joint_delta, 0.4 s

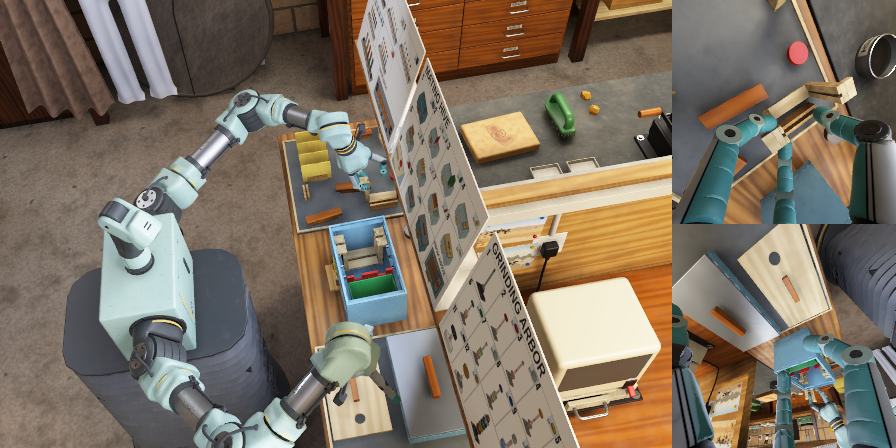R joints 129 56 -98 84 -100 122 54, 484 -321 229, 13 34 -93, -50 84 23, 101, tips 0 -109 130, 29 16 146, -29 17 147. L joints 106 43 -89 88 -126 106 11, 609 269 97, 34 0 -94, 94 0 34, 40, tips 0 45 147, 17 -8 148, -18 -9 148. Torso joints 234. Base. Camera 414 -936 1527, 5 60 -80, 98 -16 -7

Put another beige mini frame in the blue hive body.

R500500500500500500500501t500500500i500500500m500500500 L530497498499508527488485t500500500i482500493m519501492 B500500500
